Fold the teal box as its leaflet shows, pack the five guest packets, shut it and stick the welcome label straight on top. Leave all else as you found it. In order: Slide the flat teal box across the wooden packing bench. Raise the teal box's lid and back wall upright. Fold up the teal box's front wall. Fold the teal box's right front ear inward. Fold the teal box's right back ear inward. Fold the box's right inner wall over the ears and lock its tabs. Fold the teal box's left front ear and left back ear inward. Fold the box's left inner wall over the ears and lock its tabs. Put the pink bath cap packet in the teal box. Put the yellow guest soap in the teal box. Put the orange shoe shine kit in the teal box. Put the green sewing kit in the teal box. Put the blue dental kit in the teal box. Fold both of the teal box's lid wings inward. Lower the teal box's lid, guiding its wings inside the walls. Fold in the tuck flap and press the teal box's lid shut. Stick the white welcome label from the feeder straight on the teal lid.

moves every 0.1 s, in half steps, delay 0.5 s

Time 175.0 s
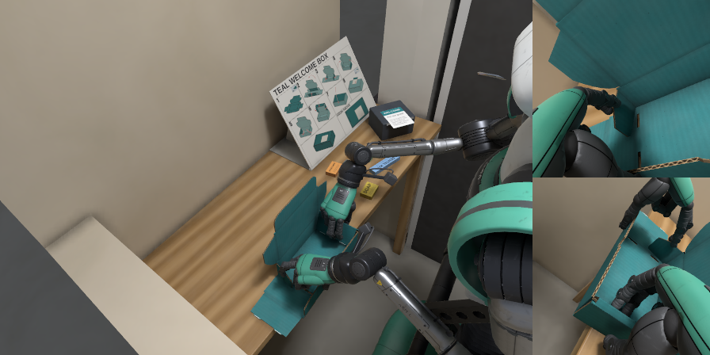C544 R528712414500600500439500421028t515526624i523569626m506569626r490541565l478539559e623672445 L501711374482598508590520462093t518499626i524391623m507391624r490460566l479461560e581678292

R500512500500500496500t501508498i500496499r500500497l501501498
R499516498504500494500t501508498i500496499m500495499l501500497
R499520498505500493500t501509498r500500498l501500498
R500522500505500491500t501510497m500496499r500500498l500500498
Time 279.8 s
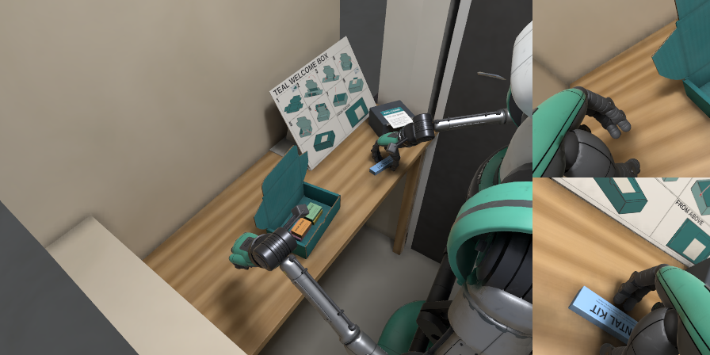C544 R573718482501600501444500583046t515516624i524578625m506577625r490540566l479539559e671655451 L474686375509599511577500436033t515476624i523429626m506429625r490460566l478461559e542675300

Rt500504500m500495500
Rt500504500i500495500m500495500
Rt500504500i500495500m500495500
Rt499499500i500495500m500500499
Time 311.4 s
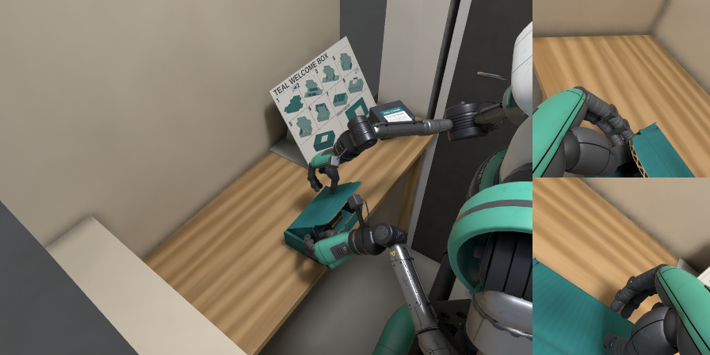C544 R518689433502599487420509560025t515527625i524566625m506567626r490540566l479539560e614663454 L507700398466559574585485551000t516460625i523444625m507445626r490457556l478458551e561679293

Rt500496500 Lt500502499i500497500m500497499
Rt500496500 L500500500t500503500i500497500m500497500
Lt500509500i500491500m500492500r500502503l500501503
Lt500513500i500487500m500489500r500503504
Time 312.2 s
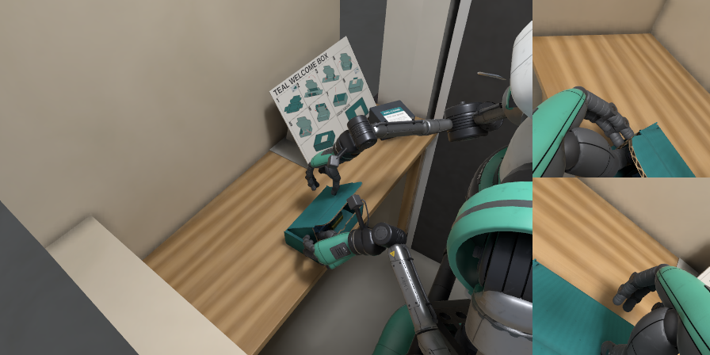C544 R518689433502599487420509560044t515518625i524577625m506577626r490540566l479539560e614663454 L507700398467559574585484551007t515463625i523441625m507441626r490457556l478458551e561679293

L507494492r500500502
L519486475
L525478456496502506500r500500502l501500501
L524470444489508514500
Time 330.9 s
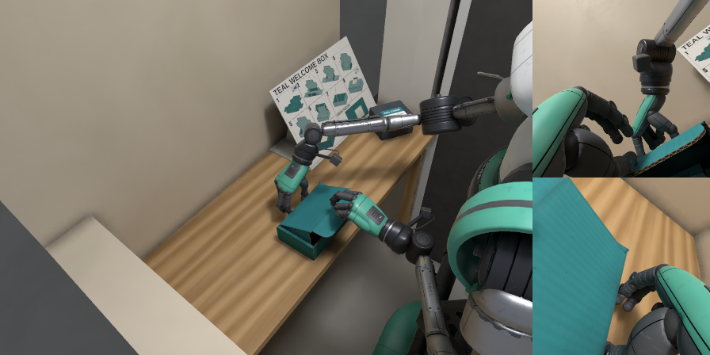C544 R497710439501600500424501435045t516517624i524577626m506577626r490540566l479539560e596654453 L526688413437553556540585465015t515468624i524438626m507438625r490460566l479460559e557678293

L522518480512500512500t500496500m500505500
L515520486510500511500t500496500
L509514491506500508500t501491497i498505498m499504498
L504506498t502478491i496511495m499510494r500500497l500500498
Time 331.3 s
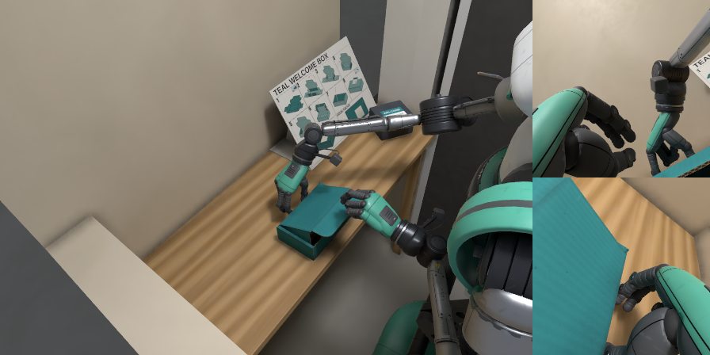C544 R497710439501600500424501435045t515517624i524577626m506577626r490540566l479539560e596654453 L532680408433545559534589470004t515463624i524445626m507444625r490460566l479460559e558676289

Lt503476489i496512494m499512493
Lt502483493i498509496m499508496r500500497l501500497
Lt501493497i500504499m498503499r500500497l501499498
L500506500503500501500t501495497i500502499m497501499r500500498l500500499
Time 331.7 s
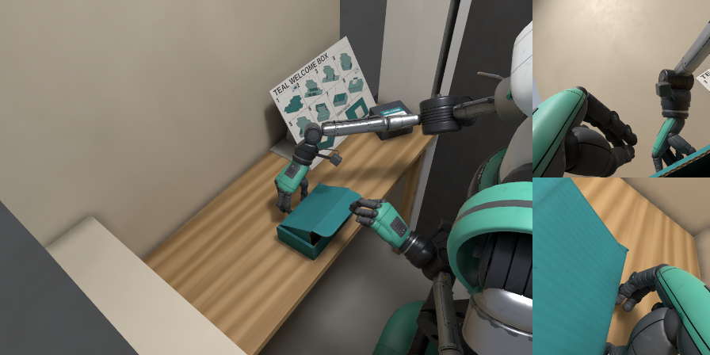C544 R497710439501600500424501435045t515517624i524577626m506577626r490540566l479539560e596654453 L536683405429534562525594477000t515459624i524449626m507449625r490460566l479460559e557676287

L500518500504498505500t500503499i500495500m499495500r500500501l500500501
L500530500506498508500t500511500i501489500m500488501l500501503
L499534498509500509500t500514501i501487501m500486501l500501503
L497536499510500511500t500511501i500490500m500490501r500500502l500500502
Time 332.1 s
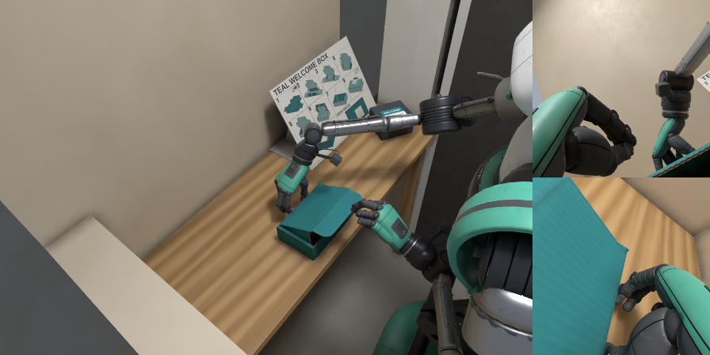C544 R497710439501600500424501435045t515517624i524577626m506577626r490540566l479539560e596654453 L536683405429534562525594477000t516456624i524450625m507450625r490460562l479460556e557676287

L495534503509500509500m500496500r500500502l500500502
L492526506506500508500l500500501
L487516511r500500502
L485508514t500500501i500501500m500501500
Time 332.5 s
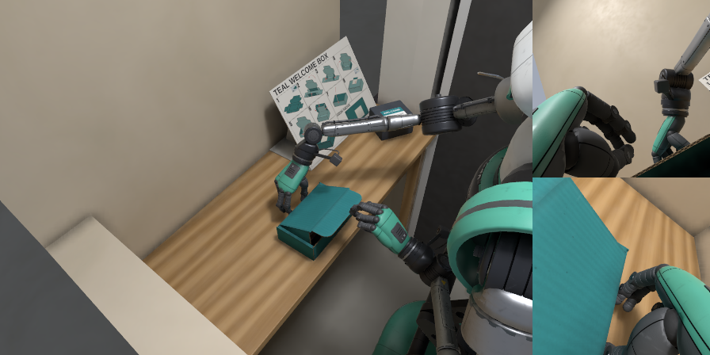C544 R497710439501600500424501435045t515517624i524577626m506577626r490540566l479539560e596654453 L536687405428529563522596481005t515462623i524443625m506443625r490460563l479461558e557676289

L483504515
L486504512
hold
hold
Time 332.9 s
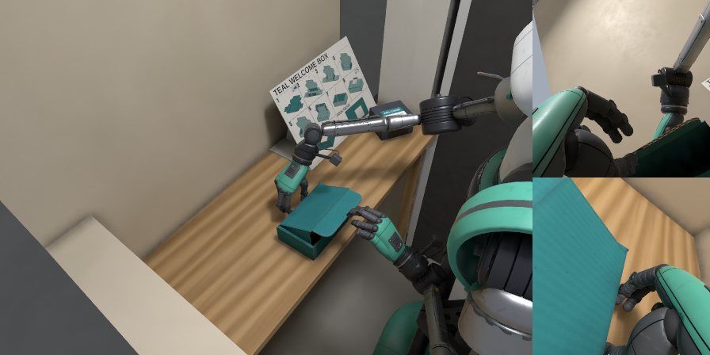C544 R497710439501600500424501435045t515517624i524577626m506577626r490540566l479539560e596654453 L534693405426521564516598486020t515470624i524436625m506436625r490460565l479461560e556678293

hold
L498500501t500496500i500502500m500503500
L497500504t500494500i500505500m500505500
Lm500505500
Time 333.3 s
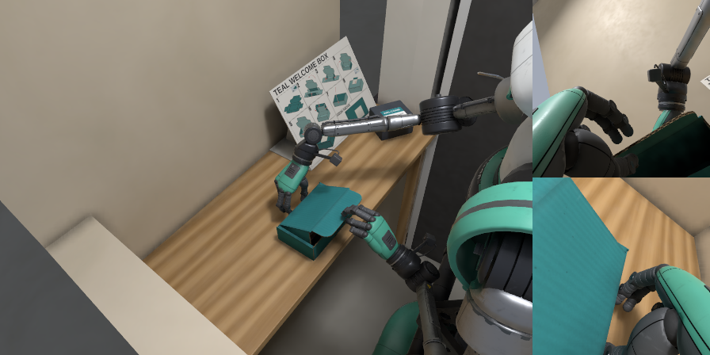C544 R497710439501600500424501435045t515517624i524577626m506577626r490540566l479539560e596654453 L531694408426521564515598486019t515470625i524437625m506437625r490460566l478461560e555678296

Lt499494500i499505500m500505500
Lt499495500i499505500m500505500
Lt500495500i500505500m500505500
Lt500494500i500505500m500505500
Lt500496499i500501500m500501499
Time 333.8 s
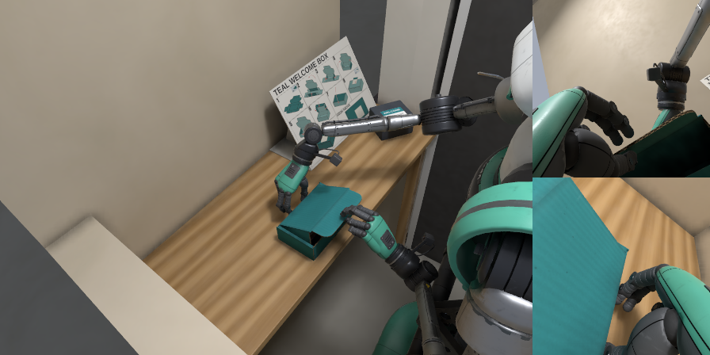C544 R497710439501600500424501435045t515517624i524577626m506577626r490540566l479539560e596654453 L531694409426521564516598486012t516466625i524440625m506440625r490460566l478461560e555678296

L497494504t501487495i499504498m500505497r500499498l500500499
L491482509501500502500t502479491i498508496m499509494r500500497l501500497
L486472513504500503500t503475489i497511495m499512494
L485468514504500503500t503477490m499512494r500500497
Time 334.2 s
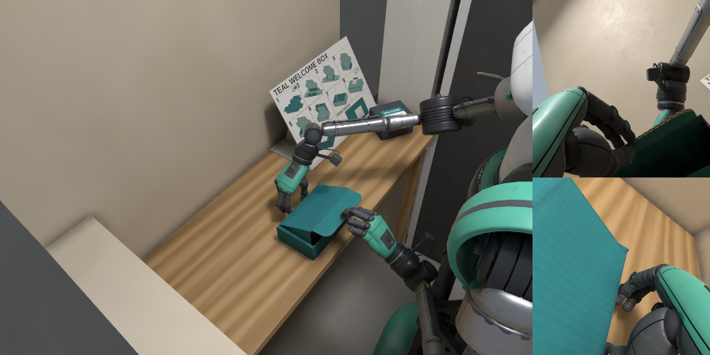C544 R497710439501600500424501435045t515517624i524577626m506577626r490540566l479539560e596654453 L531694409426521564516598486002t515462625i524445626m506445626r490460566l478461560e555678296

L485476514504500503500t503477490i497512495r500500497l501500497
L486492513
L489510510501500502500r499500497
Ri500499500 L492522506r499500497l500500498
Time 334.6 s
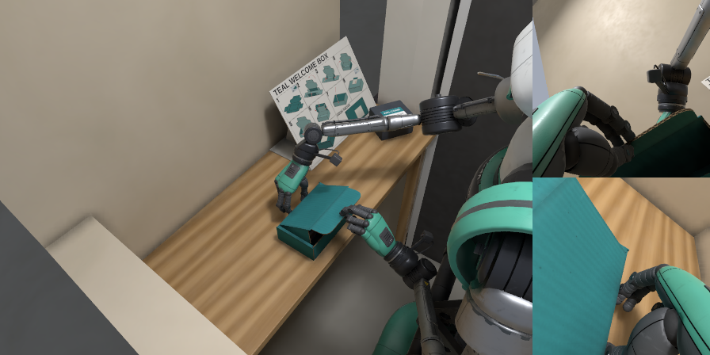C544 R497710439501600500424501435045t515517624i524577626m506577626r490540566l479539560e596654453 L530692410426520564515598487000t515459624i524446625m506446625r491460564l479461558e555678296

Rt502499500 L494524505
Rt503499500 Lr500499497l500499498
hold
Rt504499500
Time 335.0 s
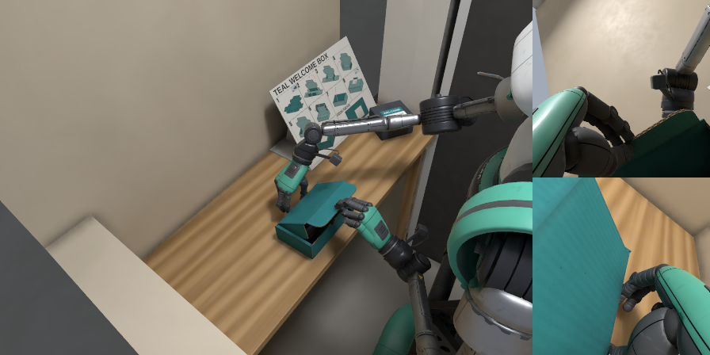C544 R497710439501600501424501435045t513517624i524577626m506577626r490540566l479539560e596654453 L527688412426517565513598489000t514458624i523446625m506446625r491460561l480461555e553678298

Lr500499499l500499499
Rt505499501 L493506504
L493518504
Rt505499501 L492530506496498497500r499499499l500499499
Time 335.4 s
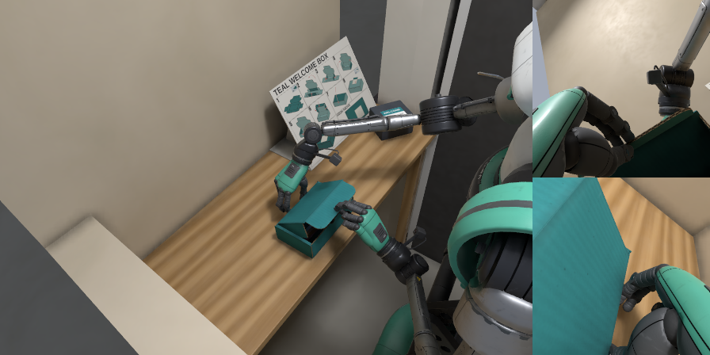C544 R497710439501600501424501435045t513517624i523577626m506577626r490540566l479539560e596654453 L527691412426517565513599489000t514459624i523446625m506446625r490459557l479460552e553679299

R503500496t506499500i501499499 L489538510496498495500
L485536514494498492500
Rt507499500i502499499 L476534519490500489500t504474488i499509496m500512495r500499500
Ri502499500 L471528523488500486500
L468520525485500483500t503470488m500511496
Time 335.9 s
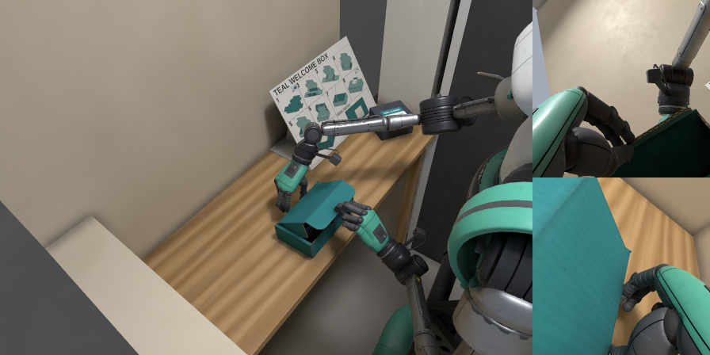C544 R497709440501600501424501435045t513517625i523577626m506577626r490540566l479539560e595654453 L527693412425517564513599489000t514460625i523447625m506446625r490459556l478459551e553679300

Rt507499500 L469508527484500481500t502484494i499504499m499504499l500500501
L475498521484500481500t502484493m499504498r500500501
Rt505500500 L479496517486500485500t502483493i498505498
Ri500501500 L487496511491500491500t502482492i498506497m500506497
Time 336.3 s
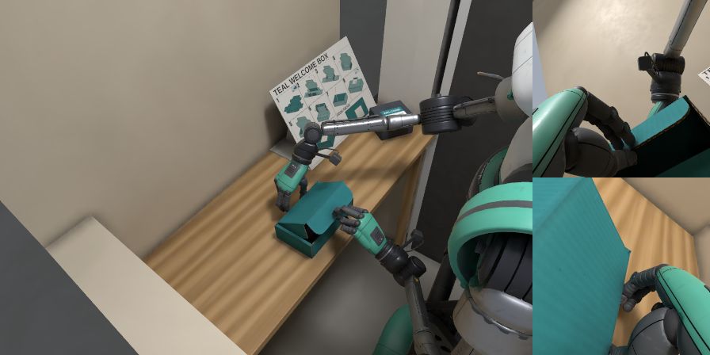C544 R497710440501600501424501435045t514517624i523576625m506577626r490540566l479539560e595654453 L524699415426524563518597485000t515457624i523450623m506450623r490458556l478458551e554680302

Rt503501500 Lt502481492i498507497
Ri500501501 Lt503480491m500506497r500500499
Lt503479490i498508496m499507496
Rt502501500 Lt502482492i499507497m499506497r500499498l500500499
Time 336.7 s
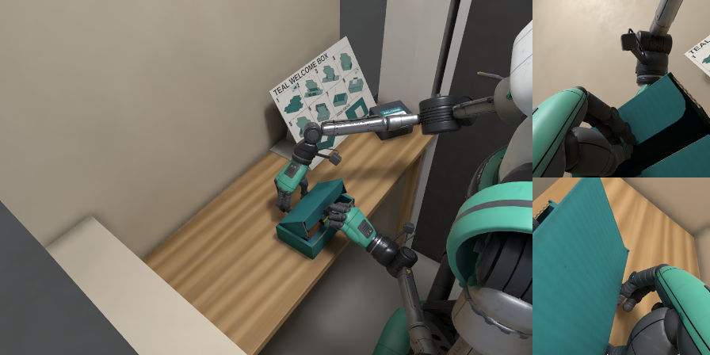C544 R497710439501600501424501434046t517516624i525576625m506577626r490540566l479539560e596654453 L520700419429537560528593476000t515456623i523449624m506450623r490457557l478458551e554680303

Ri499500500 L506496495499500498500t501486493i499504498m499502498r500499499
Rt501501500 L517492485498502496500t500501498i501494501m500492501r500501503l501502502
L529488477495502494500t499517501i502485502m500483502r500503509l502503505
L533484473491502491500t499523501i502484501m500483502r500502506l501502508
Rt501502500 L533476473489500487500i502481502m500484502
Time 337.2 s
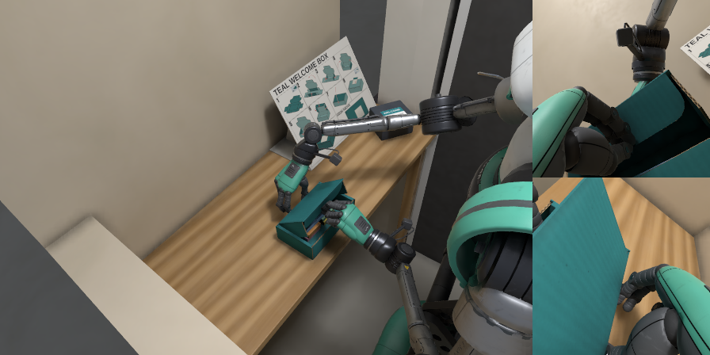C544 R497710439501600501424501434046t517516624i525577626m506577626r490540566l479539560e596654453 L519700419430541559531591474000t515456623i523449624m506451623r490458557l478458552e554680302

L529470472486500485500i501485501r500500502l500500503
Rt500502500 L523464480484500481500i499491500l500500502
Rt500501500 L512460488480500478500t501501501i499500500r500500502
L504458498480500477500i499503500m501500500r500500502
